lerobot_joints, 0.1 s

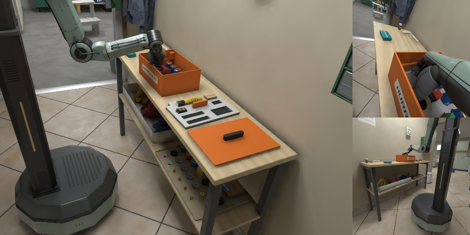R joints 19 10 96 41 -95 -54, 546 -5 847, -11 18 -98, 70 71 6, 26, tips 20 25 148, 20 87 150, 8 53 76, -13 51 68. Torso joints 683. Base. Camera -27 -1326 1471, 41 72 -55, 89 -46 6
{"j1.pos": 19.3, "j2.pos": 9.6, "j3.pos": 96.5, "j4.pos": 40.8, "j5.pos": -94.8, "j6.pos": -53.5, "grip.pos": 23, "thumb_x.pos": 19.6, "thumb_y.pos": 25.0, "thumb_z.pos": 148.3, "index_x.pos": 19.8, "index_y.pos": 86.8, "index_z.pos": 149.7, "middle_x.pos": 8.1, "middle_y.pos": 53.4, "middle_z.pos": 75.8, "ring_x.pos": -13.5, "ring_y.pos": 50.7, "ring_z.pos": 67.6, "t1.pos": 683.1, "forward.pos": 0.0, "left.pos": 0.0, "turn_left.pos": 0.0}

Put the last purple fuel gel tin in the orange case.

{"j1.pos": 19.3, "j2.pos": 9.6, "j3.pos": 96.5, "j4.pos": 40.7, "j5.pos": -94.9, "j6.pos": -53.5, "grip.pos": 10, "thumb_x.pos": 20.1, "thumb_y.pos": 27.0, "thumb_z.pos": 147.8, "index_x.pos": 20.3, "index_y.pos": 84.8, "index_z.pos": 149.2, "middle_x.pos": 8.0, "middle_y.pos": 52.9, "middle_z.pos": 76.5, "ring_x.pos": -13.5, "ring_y.pos": 50.8, "ring_z.pos": 67.6, "t1.pos": 683.0, "forward.pos": 0.0, "left.pos": 0.0, "turn_left.pos": 0.0}
